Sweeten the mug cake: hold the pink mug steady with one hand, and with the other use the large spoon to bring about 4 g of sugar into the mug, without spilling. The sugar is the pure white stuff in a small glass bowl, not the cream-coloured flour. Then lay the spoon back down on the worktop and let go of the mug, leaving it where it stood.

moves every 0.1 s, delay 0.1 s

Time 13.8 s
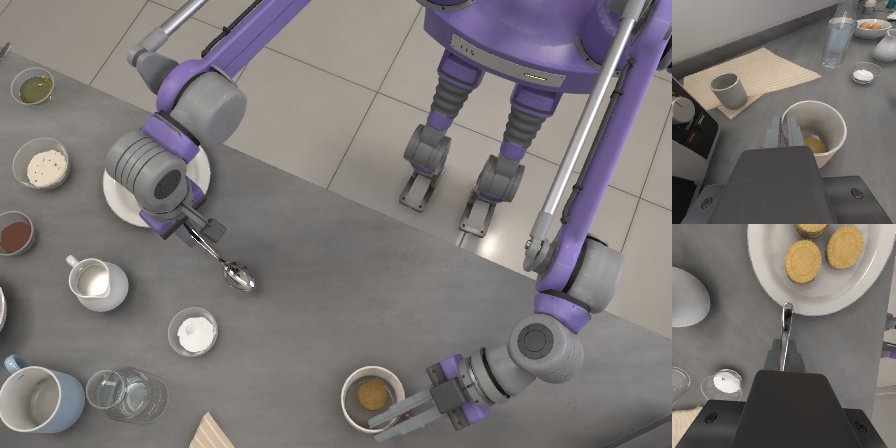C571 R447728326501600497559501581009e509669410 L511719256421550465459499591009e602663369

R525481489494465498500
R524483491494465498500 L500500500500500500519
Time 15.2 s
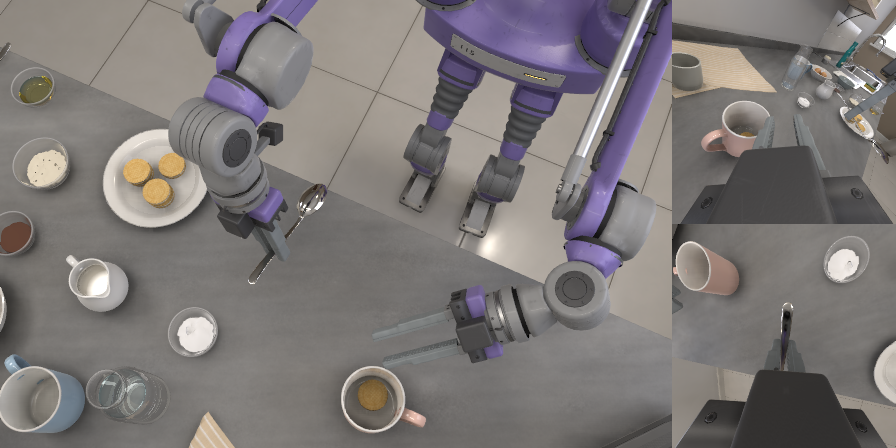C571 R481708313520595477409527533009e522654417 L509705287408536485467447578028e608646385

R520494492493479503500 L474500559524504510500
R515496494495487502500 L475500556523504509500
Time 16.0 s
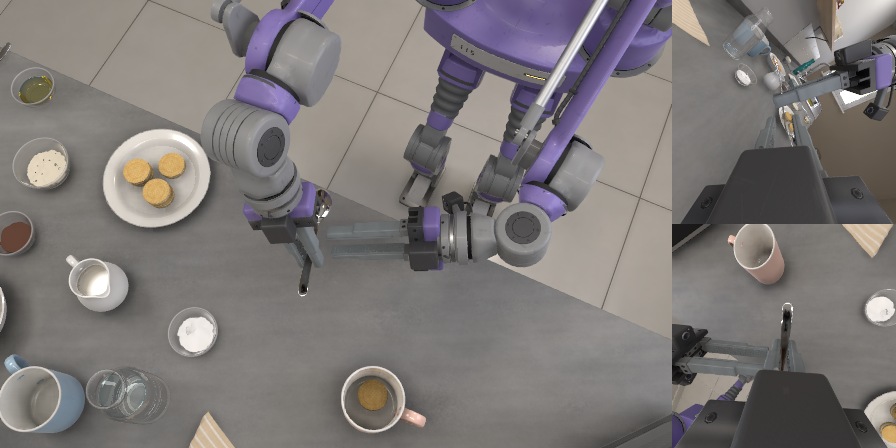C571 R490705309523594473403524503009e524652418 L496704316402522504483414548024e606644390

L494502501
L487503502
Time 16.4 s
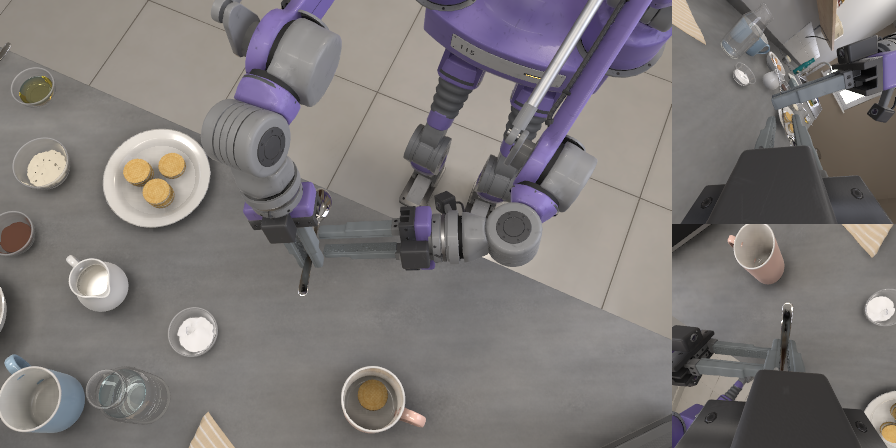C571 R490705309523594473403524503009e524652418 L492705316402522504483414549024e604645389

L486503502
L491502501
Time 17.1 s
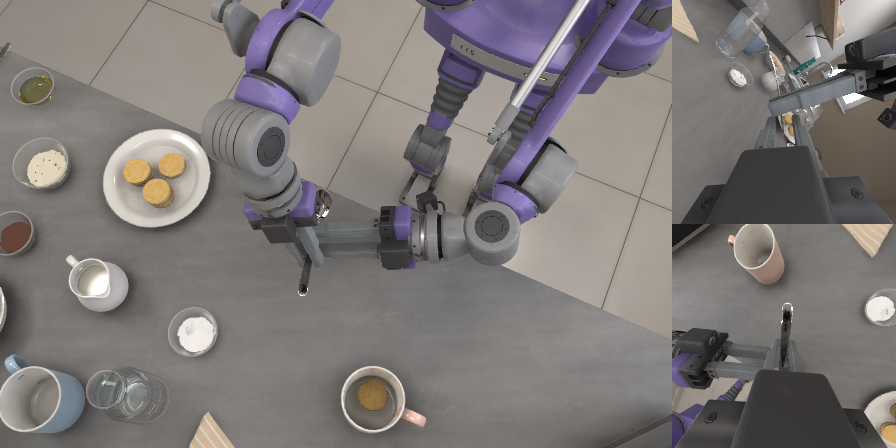C571 R490705309523594473403524503009e524652418 L487706317402522504483414549024e602646388

hold
hold
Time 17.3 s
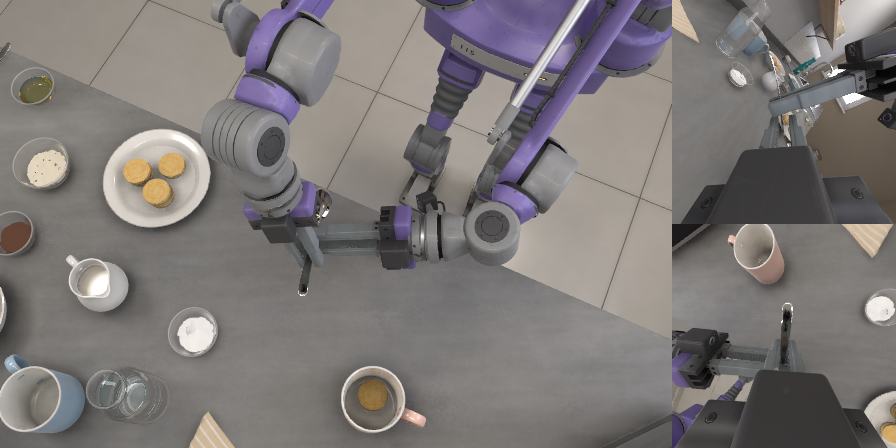C571 R490705309523594473403524503009e524652418 L487706317402522504483414549003e602646388

hold
hold
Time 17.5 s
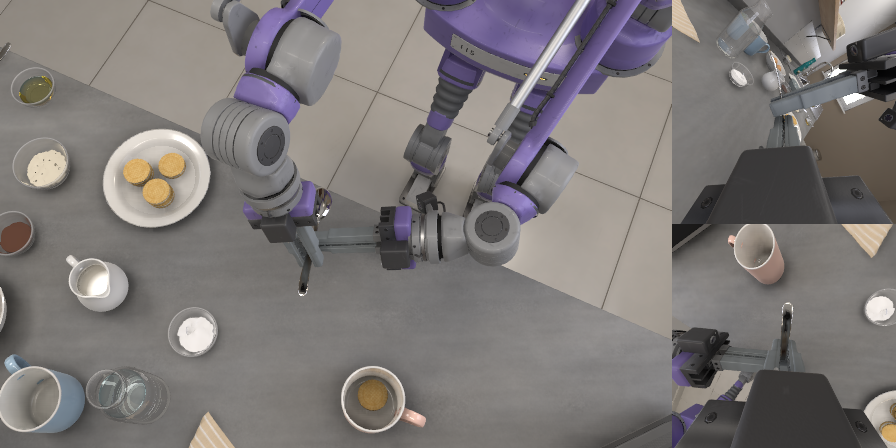C571 R490705309523594473403524503009e524652418 L487706317402522504483414548002e602646388

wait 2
R500501499500500501529
hold
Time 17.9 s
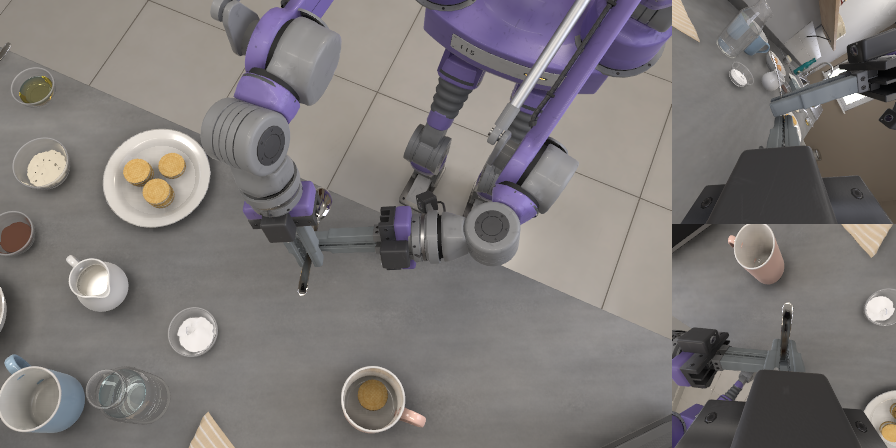C571 R490705309522594473403524503009e524652418 L487706317402522504483414548002e602646388

hold
hold
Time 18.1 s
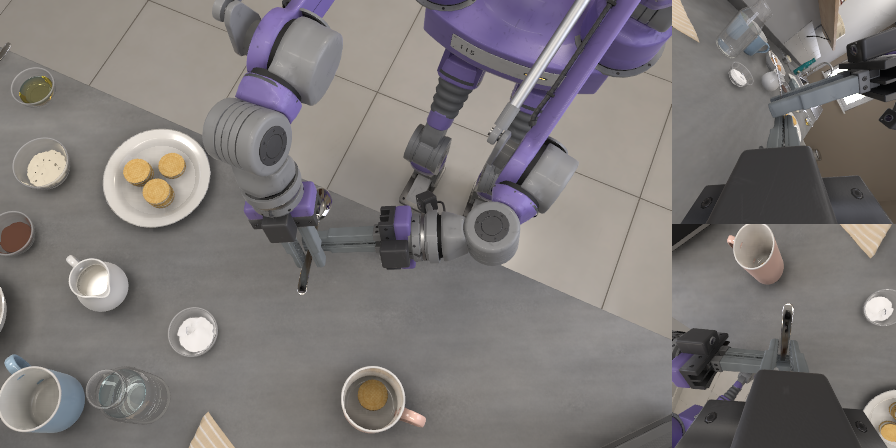C571 R490705309522594473403524503030e524652418 L487706317402522504483414549001e602646388

hold
hold
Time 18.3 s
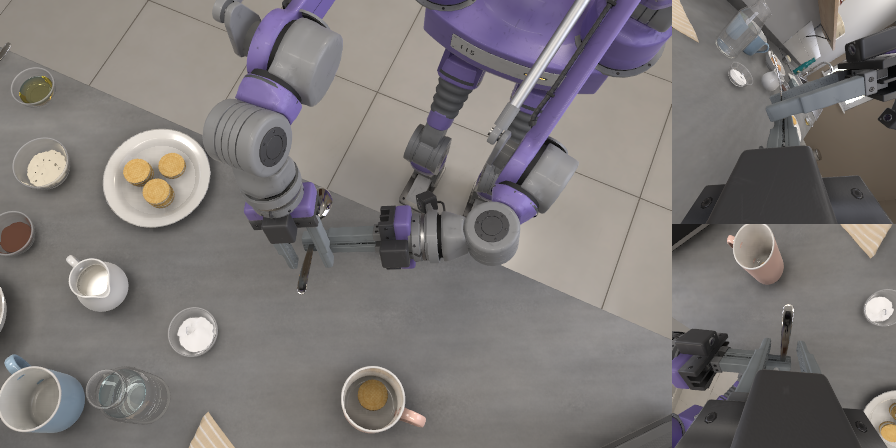C571 R490705309522594473403524503038e524652418 L487706317402522504483414549001e602646388

R500498501
R499495502
R498491504 L500500500495501501500
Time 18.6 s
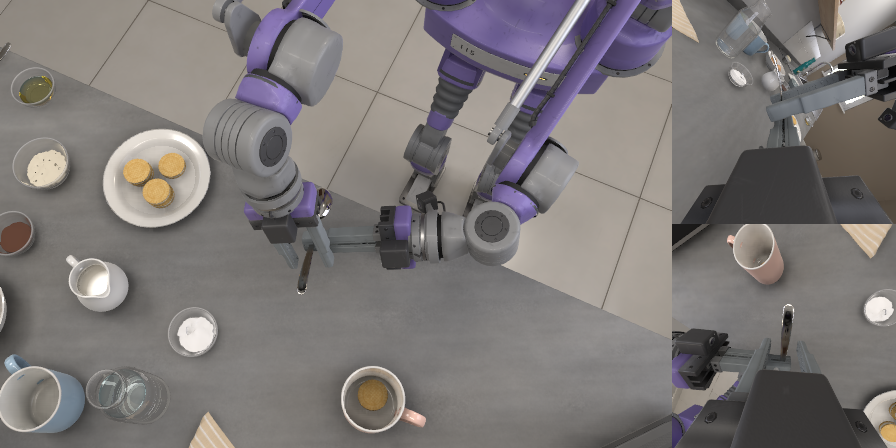C571 R490705309522594473403524503038e524652418 L487706317402522504483414549001e602646388

R498489505 L500500500487504501500
R497487506 L500500500477506501500
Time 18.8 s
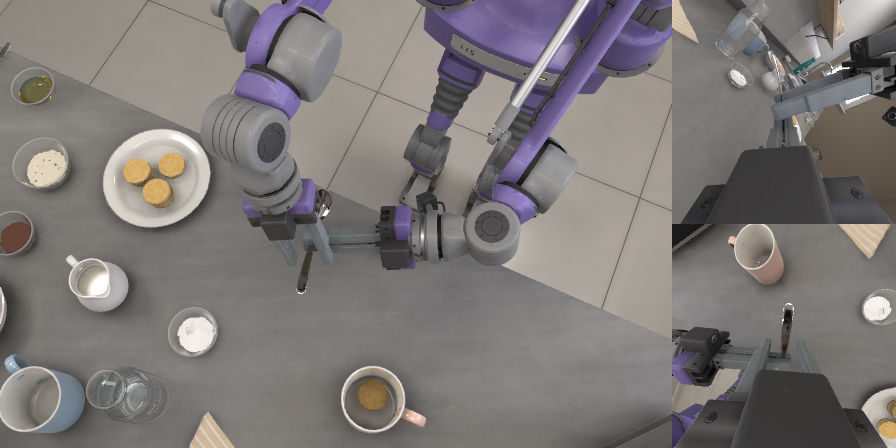C571 R490703310522594473403524503038e524651418 L487706317402521504484417553001e602647388

R497487507 L500500500470507501500
R497487510 L500500500464508501500
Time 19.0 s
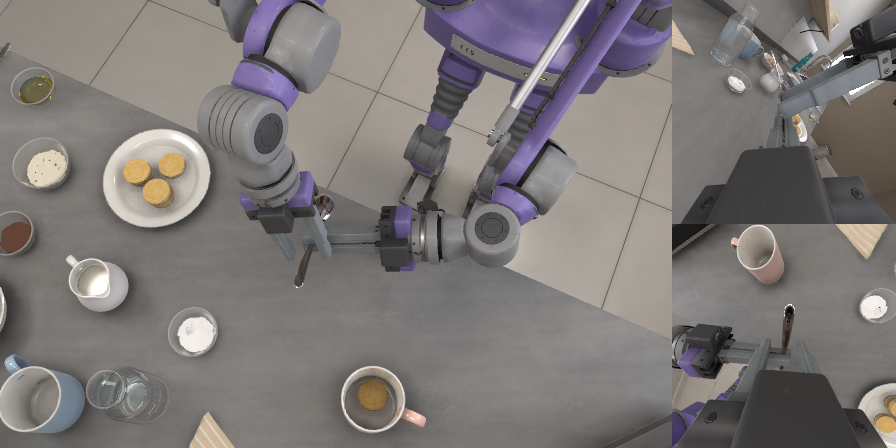C571 R489700312522594473403524503038e524651419 L487706317402522505488429569001e602647388

R497487513 L500500500459509502500
R498489516 L500500500456510502500
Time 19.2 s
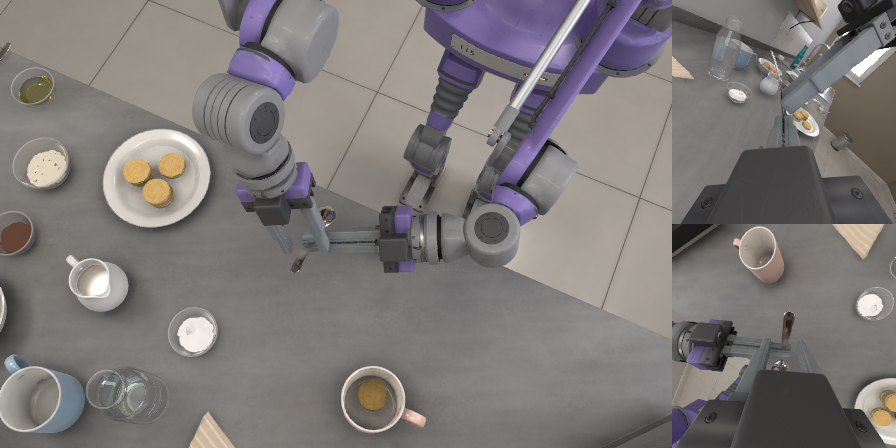C571 R488697314522594473403524503038e525649421 L487706317403522505493450586001e602647388

R499493518 L500500500454511502500
R500499518 L500500500452511502500
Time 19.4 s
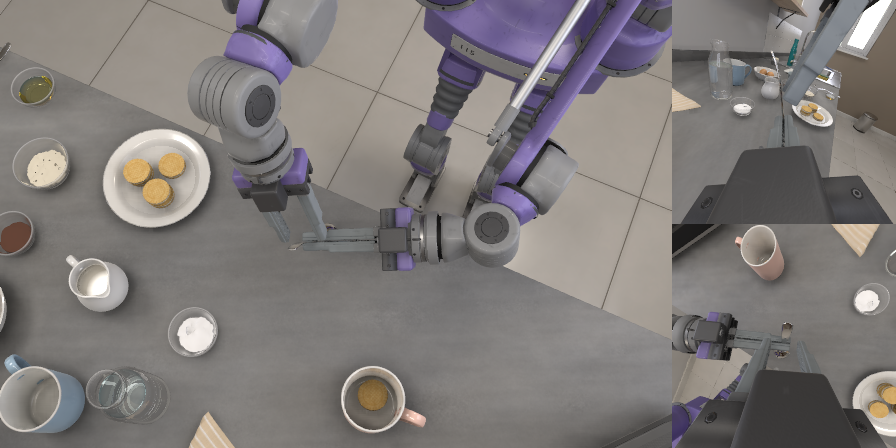C571 R488695317522594473403524503038e526647424 L487706317403523505501481598001e602647388

R501505518 L500500500451511502500
R502509515501500499500 L500500500453511502500
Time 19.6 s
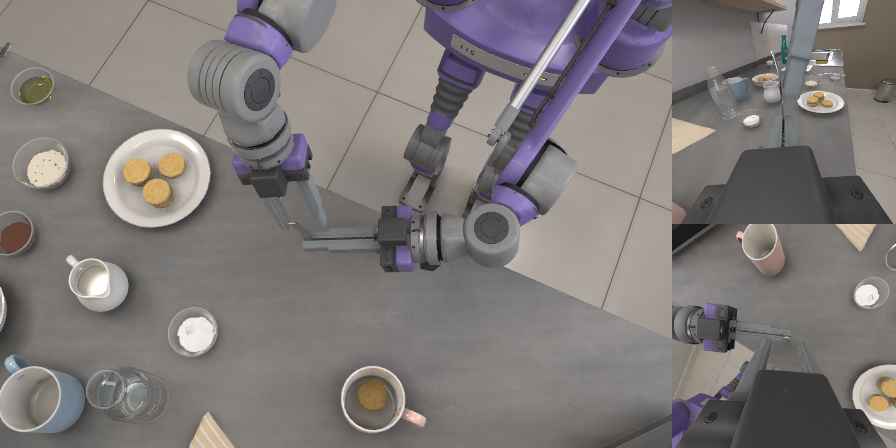C571 R488695321522594473403524503038e527644428 L487706317403523505509517598001e602646388

R503512512 L500500500455510502500
R504514508 L500500500457509502500
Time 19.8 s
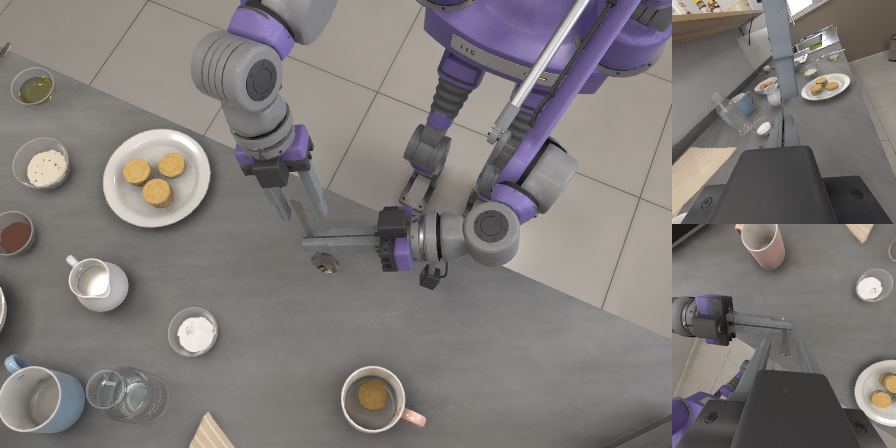C571 R489697324523594473403524503038e528643430 L487706317403524505516548586001e602646389

R504514505 L500500500461509501500
R503512503 L500500500466508501500
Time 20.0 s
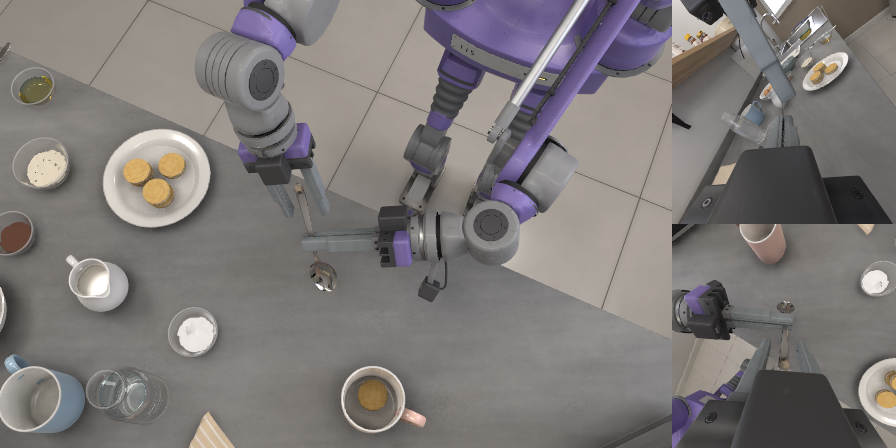C571 R489701326523594473403524503038e529641431 L487706317403524504520572566001e603646389

R503510501 L500500500472507501500
R502507500 L500500500481504501500
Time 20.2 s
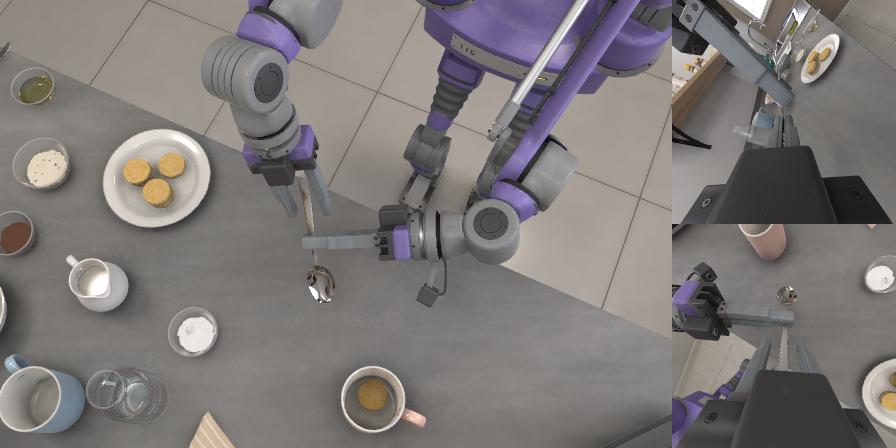C571 R490703326523594473403524503038e530641432 L487706317403524503523586546001e603646389

L500500500491502501500
hold
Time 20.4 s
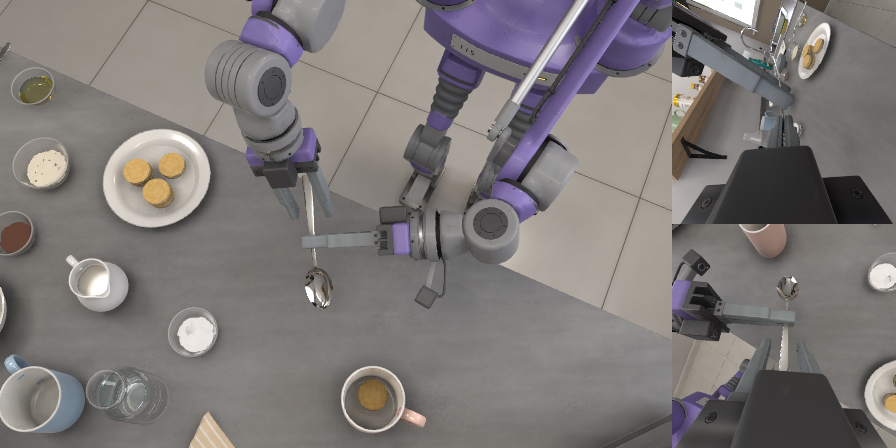C571 R490704326523594474403524503038e530641432 L487706317403524503524591535001e603646389

hold
hold
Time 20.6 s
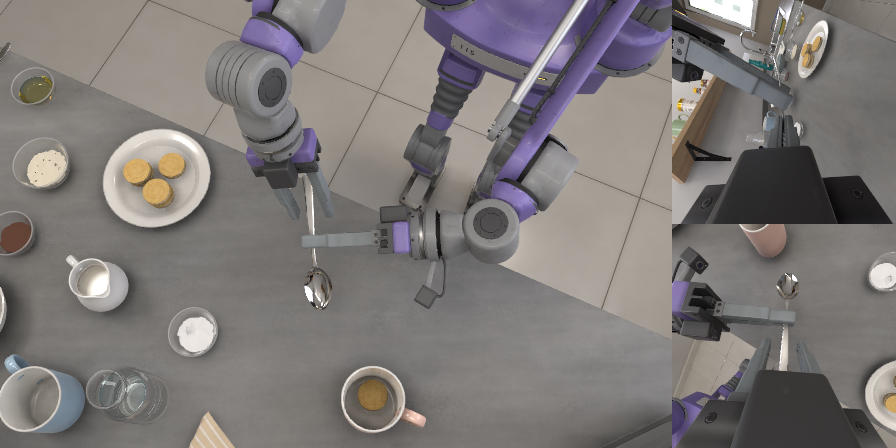C571 R490704326523594474403524503038e530641432 L487706317403524503524591534001e603646389

hold
L500499500
L500499501
hold
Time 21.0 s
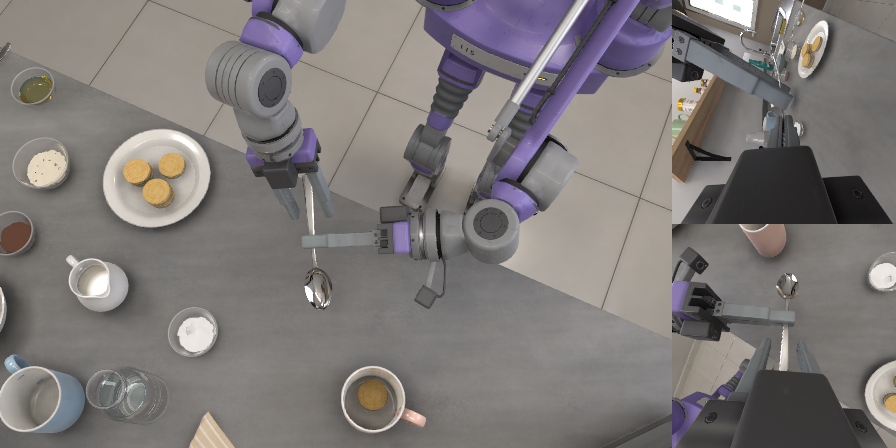C571 R490704326523594474403524503038e530641432 L487706317403524503524591534001e603646389

hold
hold
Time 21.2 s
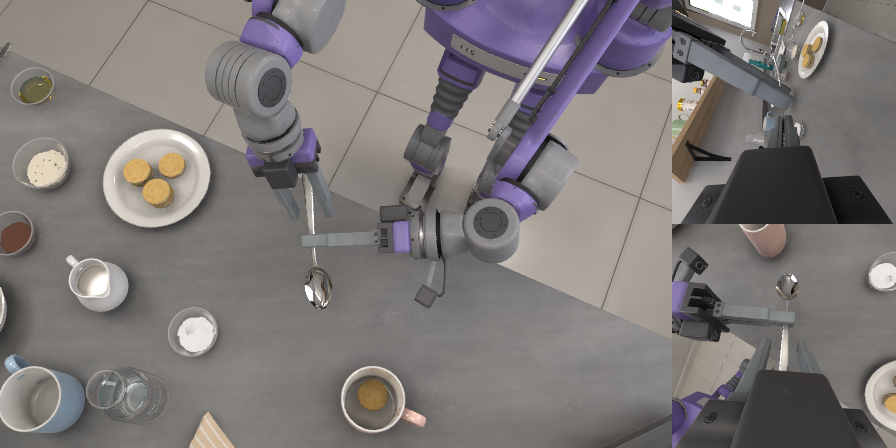C571 R490704326523594474403524503038e530641432 L487706317403524503524591534001e603646389

R499500500500500500462
hold
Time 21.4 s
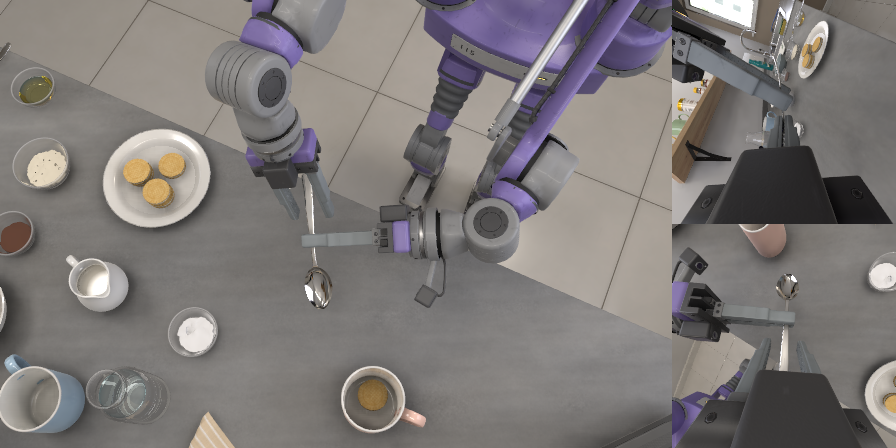C571 R490704326523594474403524503037e530641432 L487706317403524503524591534001e603646389

R499501500
hold
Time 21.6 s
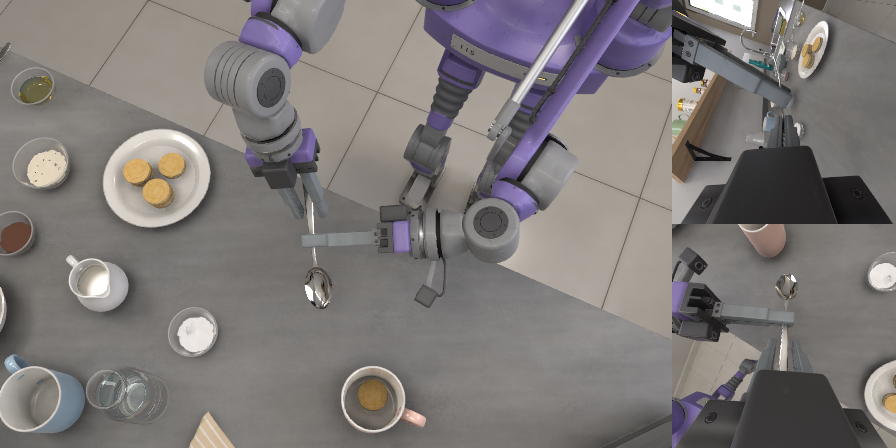C571 R490704326523594474403524503011e530641432 L487706317403524503524591534001e603646389

hold
hold
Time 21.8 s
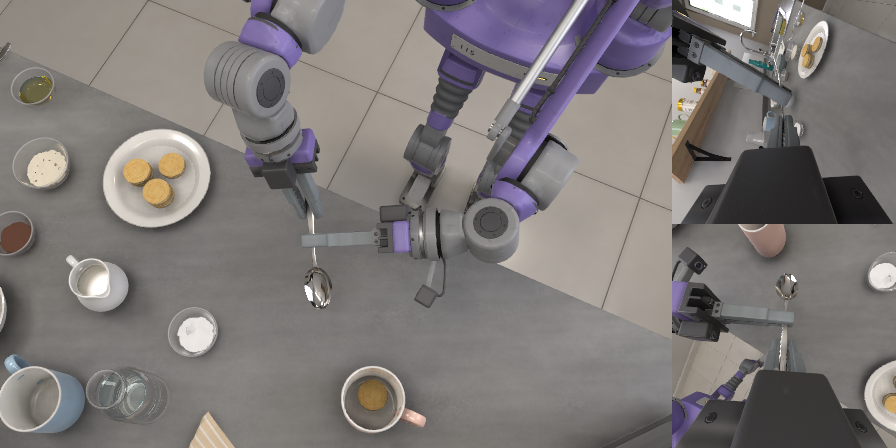C571 R490704326523594474403524503010e530641432 L487706317403524503524591534001e603646389

L500499500500500500526
hold
hold
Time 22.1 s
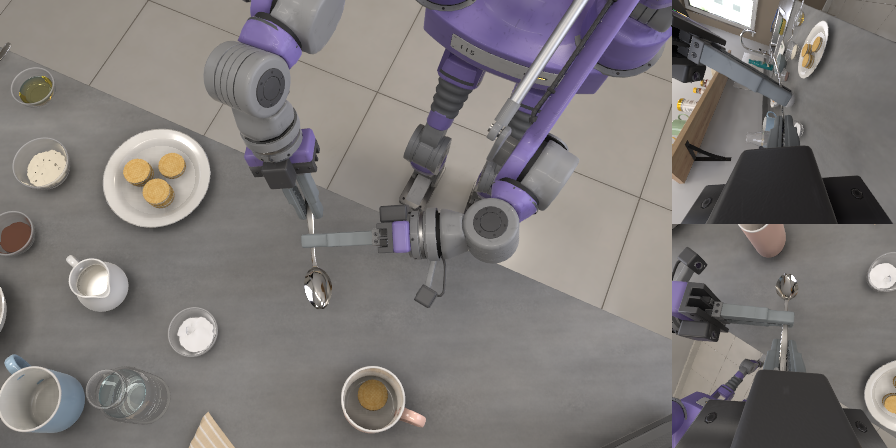C571 R490704326523594474403524503010e530641432 L487706317403524503524591534012e603646389

R500500500
hold
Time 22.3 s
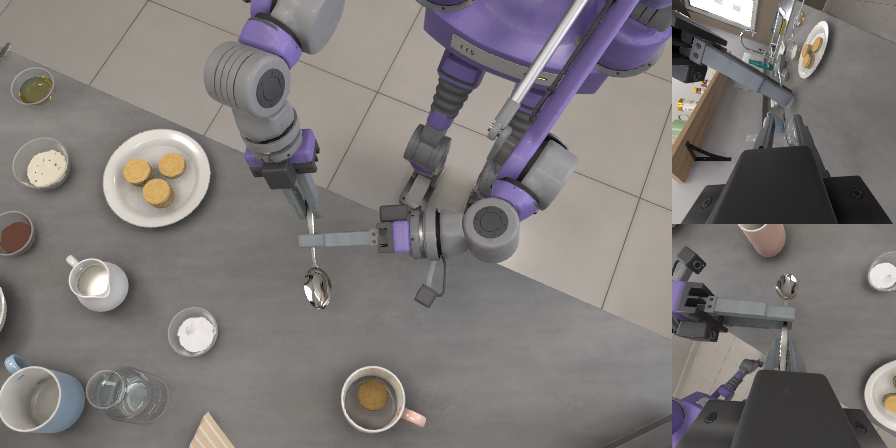C571 R490704326523594474403524503010e530641432 L487706317403524503524591534027e603646389

hold
L505499500
L513497499
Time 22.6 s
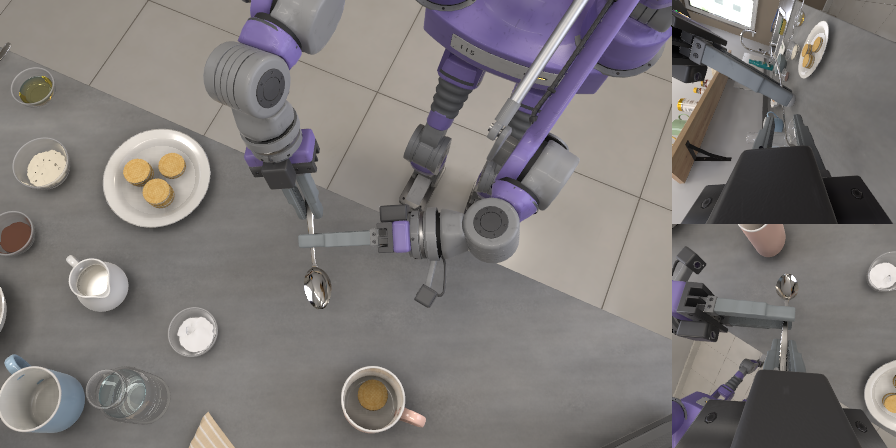C571 R490704326523594474403524503010e530641432 L488706317403524503524591534027e603646389

L521496497504497499500
L527495493512493497500
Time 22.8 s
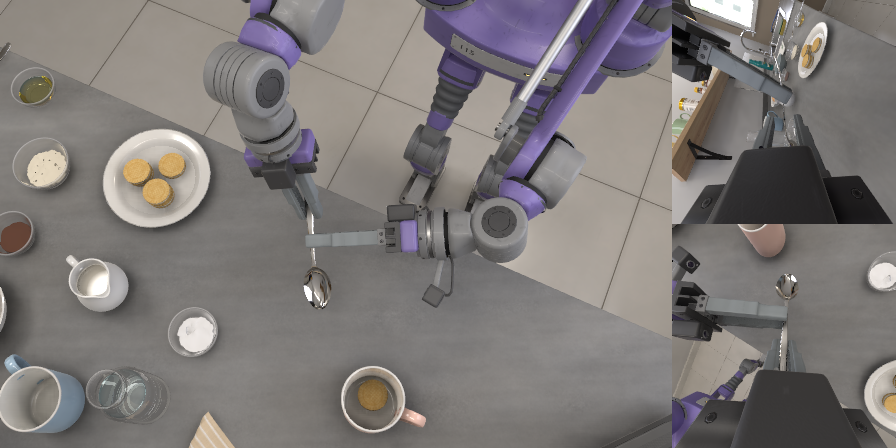C571 R490704326523594474403524503010e530641432 L492705317403525502524590537027e605644391

R498498500500500503500 L531496483520488495500
R494495498500499507500 L532499469525484494500
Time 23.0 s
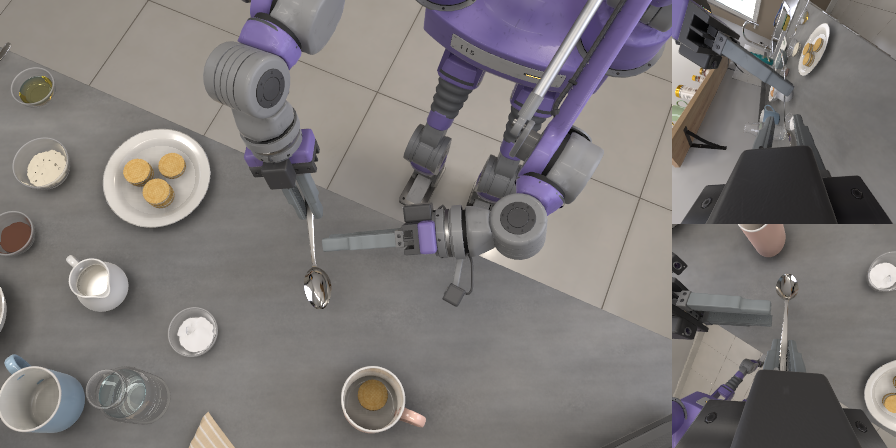C571 R489704326521594474403523503010e530641432 L499704314404528498523583551027e608642393

R487493494502499514500 L531502457528482494500
R478494491504499523500 L531504449527481496500
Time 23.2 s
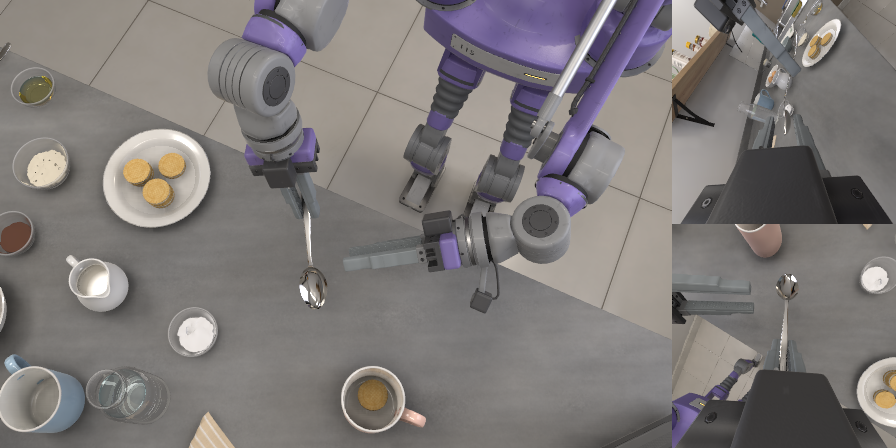C571 R487703325513596475401514503010e530641431 L506704305406533492518570569027e610642392

R472495488506497529500 L530505444525481497500
R469496487508496532500 L528506443524481498500
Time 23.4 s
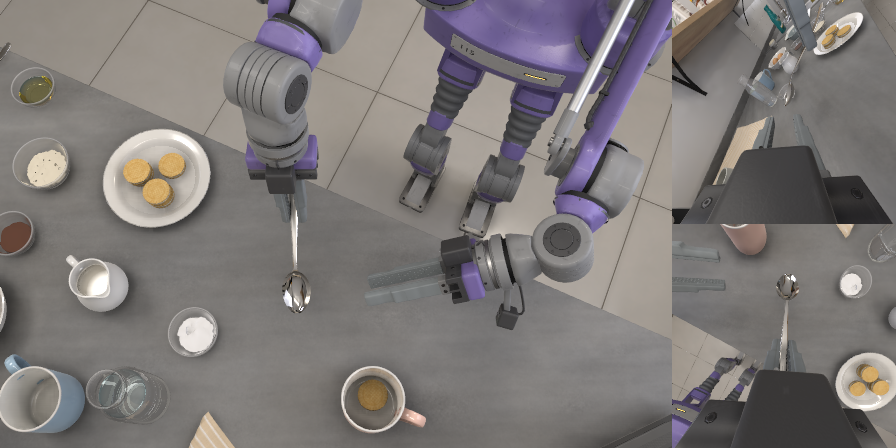C571 R481702323493598479400493501010e531642429 L512705293408537485509555583027e611643389

R467496487511496533500 L525508442524480498500
R466496487513495533500 L521510442525478499500
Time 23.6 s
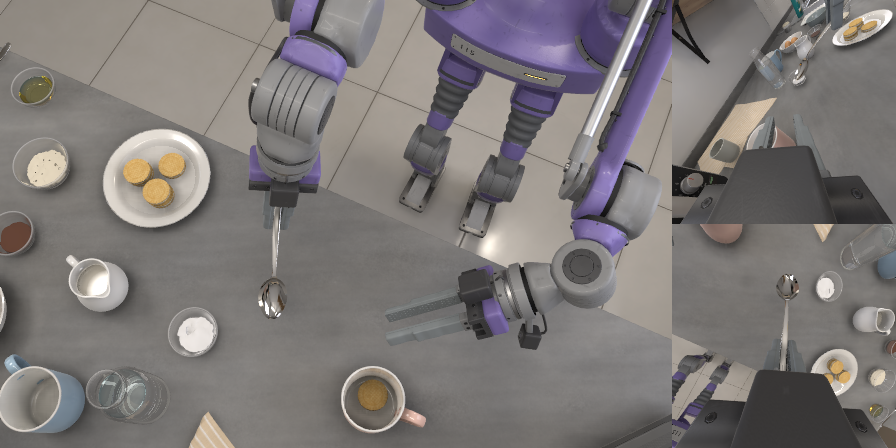C571 R474701320471595486405470496010e532644425 L518707281411541479497540592027e610646384

R466497487516493532500 L514511447525477501500
R467498487518493531500 L507512456523477502500
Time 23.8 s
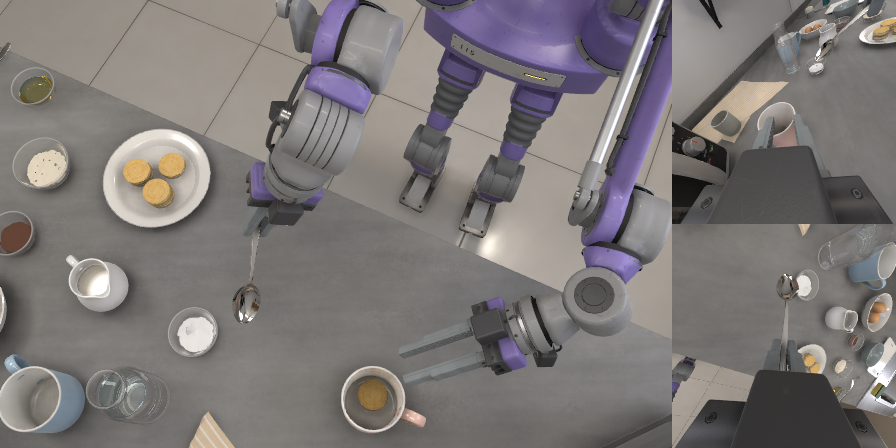C571 R467700317451587494414450487010e532648419 L521709269415545473481522596027e610650379

R469499487519493528500 L500511469519481502500
R471500488519492524500 L496508483513486501500
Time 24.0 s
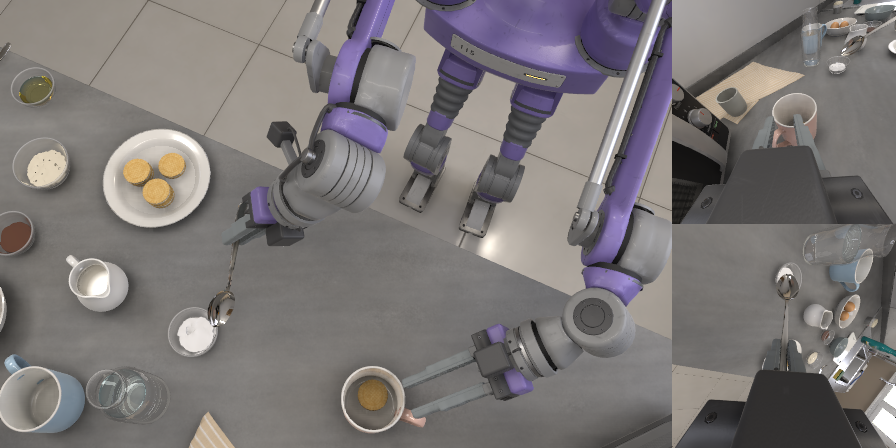C571 R461700315434575502427436476010e532653413 L522712262419548468467507594027e608653376

R477502491517493519500 L495505492508491501500
R484503494512495513500 L497502497504495501500
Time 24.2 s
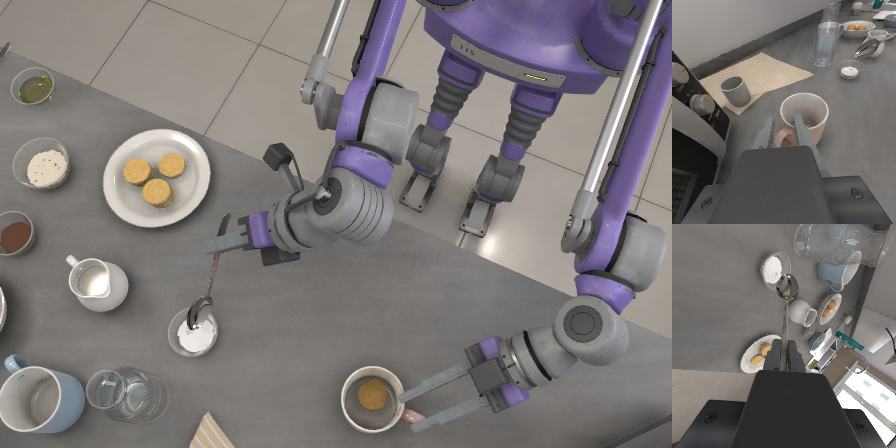C571 R456700312424564507438430463010e532658408 L521713260421550466461501592027e607654375

R491504496507497507500 L499501499
R496504498504498503500
